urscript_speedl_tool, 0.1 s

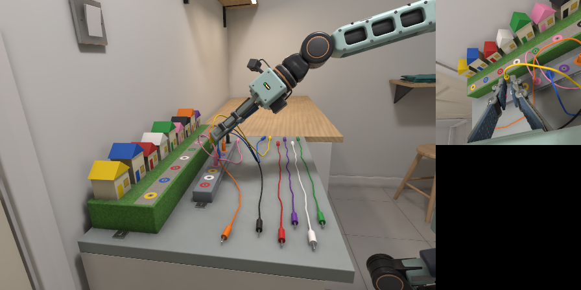R -4 166 606, -78 62 2, 27 31 91, 10. Base. Camera 303, -2 31 95, 100 5 0

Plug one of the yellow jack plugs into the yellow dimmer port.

speedl(in_tool([-0.054, 0.029, 0.069, -0.36, -0.17, -0.67]), a=5)
rq_move(255)
set_base([0.000, 0.000, 0.00])
